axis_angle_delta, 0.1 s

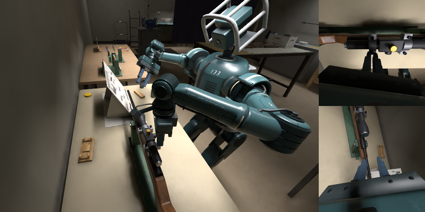R 448 -64 297, 51 51 -69, 81 -2 59, 30. L 467 276 234, 0 0 -100, -24 -97 0, 6. Base. Camera 622 625 629, -31 -77 -55, -94 33 7

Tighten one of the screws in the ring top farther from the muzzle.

right position: 0.0 0.0 0.0
left position: 0.0 0.1 0.0; rotation: 0.79 -0.61 -0.03 0.1; gripper: 2.1
base: 0.0 0.0 0.0
